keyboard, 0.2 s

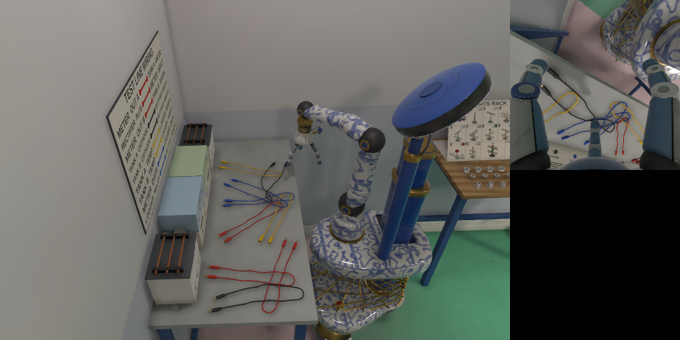R 190 1020 1354, 0 100 0, 3 0 -100, 142, tips 0 -82 147, 71 41 147, -71 41 147. Base. Camera 1134, -2 63 78, 100 3 0

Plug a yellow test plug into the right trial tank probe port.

> a1 B 22 -9 -0.9
